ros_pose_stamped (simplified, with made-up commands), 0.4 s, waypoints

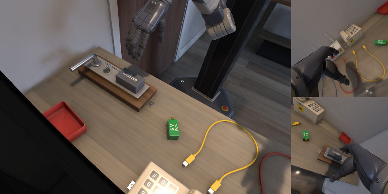R 484 -76 924, 0 0 -100, 100 0 0, 96, tips 15 -12 123, 21 106 124, 4 106 125, -13 107 122, -28 104 102. L 502 353 987, 0 0 -100, -100 0 0, 96, tips 15 12 123, 21 -106 124, 4 -106 125, -13 -107 122, -28 -104 102. Base. Camera 856 226 1288, -47 -39 -79, -67 74 4
right_pose: {position: {x: 0.4836, y: -0.0764, z: 0.9242}, orientation: {x: 0.707, y: 0.707, z: 0.001, w: 0.002}}
right_gripper: {position: 0.0960}
right_thumb: {thumb_x: 0.0149, thumb_y: -0.0120, thumb_z: 0.1231}
right_index: {index_x: 0.0211, index_y: 0.1056, index_z: 0.1242}
right_middle: {middle_x: 0.0039, middle_y: 0.1063, middle_z: 0.1253}
right_ring: {ring_x: -0.0126, ring_y: 0.1067, ring_z: 0.1216}
right_little: {little_x: -0.0282, little_y: 0.1043, little_z: 0.1022}
left_pose: {position: {x: 0.5016, y: 0.3528, z: 0.9875}, orientation: {x: -0.707, y: 0.707, z: -0.001, w: 0.000}}
left_gripper: {position: 0.0960}
left_thumb: {thumb_x: 0.0151, thumb_y: 0.0120, thumb_z: 0.1231}
left_index: {index_x: 0.0211, index_y: -0.1057, index_z: 0.1242}
left_middle: {middle_x: 0.0040, middle_y: -0.1062, middle_z: 0.1253}
left_ring: {ring_x: -0.0125, ring_y: -0.1069, ring_z: 0.1215}
left_little: {little_x: -0.0281, little_y: -0.1044, little_z: 0.1022}
base: {forward: 0.0000, left: 0.0000, turn_left: 0.000}

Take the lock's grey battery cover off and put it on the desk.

right_pose: {position: {x: 0.4895, y: -0.0763, z: 0.9206}, orientation: {x: 0.707, y: 0.707, z: -0.002, w: -0.001}}
left_pose: {position: {x: 0.5080, y: 0.3530, z: 0.9839}, orientation: {x: -0.707, y: 0.707, z: 0.001, w: -0.002}}
base: {forward: 0.0543, left: -0.0021, turn_left: 0.112}
